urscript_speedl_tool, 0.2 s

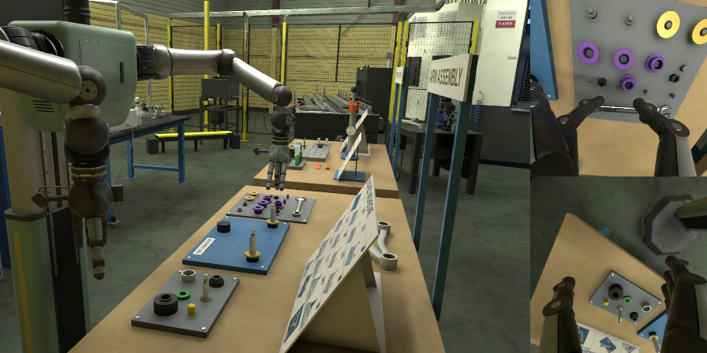R -316 350 752, -1 100 0, -45 -1 89, 126, tips 0 -75 145, 23 74 147, 0 74 147, -23 74 147. L 61 398 1500, -1 100 1, 15 -1 99, 41, tips 0 31 145, 23 -102 130, 0 -29 147, -23 -102 129. Base. Camera 499, 1 24 97, 100 -3 0

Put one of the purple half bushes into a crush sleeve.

speedl(in_tool([0.000, 0.000, 0.000, 0.00, 0.00, 0.00]), a=5) # right
rq_move(0) # right
set_thumb([0.000, 0.000, 0.000]) # right
set_index([0.000, 0.000, 0.000]) # right
set_middle([0.000, 0.000, 0.000]) # right
set_ring([0.000, 0.000, 0.000]) # right
speedl(in_tool([-0.002, 0.069, 0.097, 0.01, 0.00, -0.11]), a=5) # left
rq_move(171) # left
set_thumb([0.000, 0.000, 0.000]) # left
set_index([0.000, 0.000, 0.000]) # left
set_middle([0.000, 0.000, 0.000]) # left
set_ring([0.000, 0.000, 0.000]) # left
set_base([0.000, 0.000, 0.00])
